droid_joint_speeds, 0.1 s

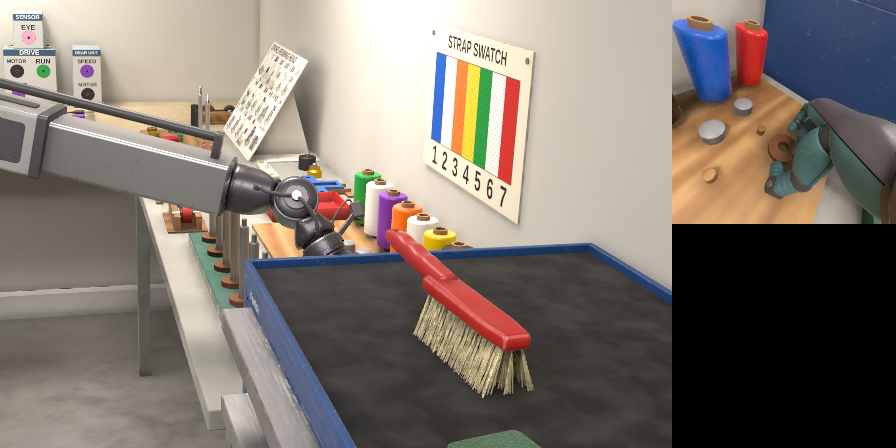R joints 17 78 245 -30 -45 80, 840 -293 17, 34 9 -93, 26 -96 0, 29, tips 16 15 108, 16 81 107, 6 36 87, -9 32 78, -18 32 70. Torso joints 607. Base. Camera 404 -1589 589, 26 92 -28, 96 -26 4

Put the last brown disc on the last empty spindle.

[0.00, -0.04, 0.004, -0.02, 0.03, 0.03, 0.70, 0.000, 0.000, 0.000, 0.000, 0.000, 0.000, 0.000, 0.000, 0.000, 0.000, 0.000, 0.000, 0.000, 0.000, 0.000, 0.000, 0.000, 0.000, 0.00]
